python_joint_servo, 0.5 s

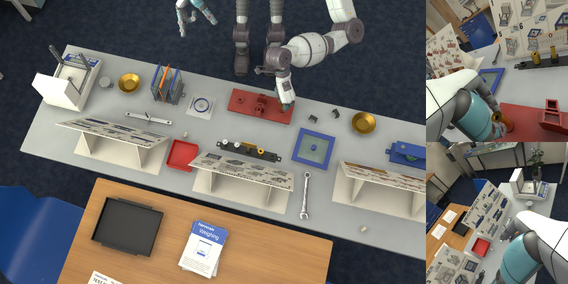R joints 118 63 -56 138 -108 115 -8, 594 -262 497, 71 36 -61, 8 -90 -43, 83, tips 21 -14 152, 22 125 154, 8 55 93. L joints 67 26 -47 111 12 -108 70, 725 96 90, -1 1 -100, -89 -45 0, 9, tips 21 -37 153, 24 -78 155, 9 -55 79. Torso joints 442. Base. Camera 1587 -80 1933, -34 -7 -94, -4 100 -6
right.servo_j([2.056, 1.102, -0.981, 2.408, -1.888, 1.998, -0.135])
right.gripper.move(0.083)
right.move_thumb(0.021, -0.014, 0.152)
right.move_index(0.022, 0.125, 0.154)
right.move_middle(0.008, 0.055, 0.093)
left.servo_j([1.174, 0.447, -0.817, 1.934, 0.206, -1.883, 1.222])
left.gripper.move(0.009)
left.move_thumb(0.021, -0.037, 0.153)
left.move_index(0.024, -0.078, 0.155)
left.move_middle(0.009, -0.055, 0.079)
torso.move(0.442)
base.move(0.000, 0.000, 0.000)

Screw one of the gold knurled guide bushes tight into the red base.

right.move_index(0.022, 0.130, 0.153)
left.servo_j([1.175, 0.446, -0.848, 1.923, 0.169, -1.887, 1.217])
left.gripper.move(0.000)
left.move_thumb(0.024, -0.054, 0.148)
left.move_index(0.026, -0.061, 0.149)
left.move_middle(0.009, -0.056, 0.078)
